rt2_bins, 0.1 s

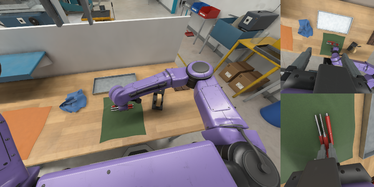R 418 38 31, 26 0 -97, 97 0 26, 12. L 545 144 457, 0 0 -100, 0 -100 0, 94. Base. Head -10 55. Camera 121 -12 578, 56 -10 -82, -17 -98 0

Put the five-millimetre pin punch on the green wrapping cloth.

0 128 128 128 128 128 128 255 128 128 128 128 128 128 0 128 128 128 128 128
